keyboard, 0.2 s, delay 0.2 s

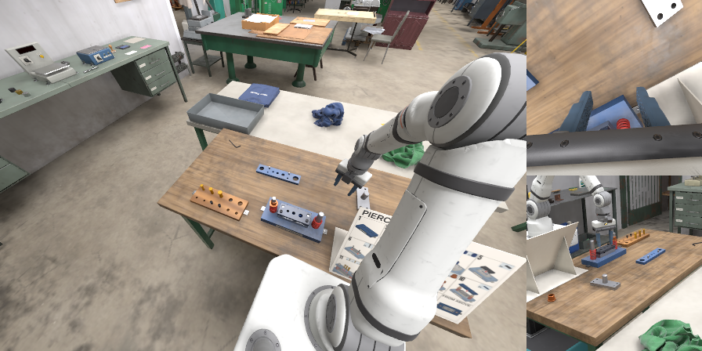R 333 605 412, -1 100 -1, 66 0 -75, 56. Base. Camera 766, 0 79 62, 100 0 0

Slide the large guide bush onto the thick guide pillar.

> d41 f13 s19 e4
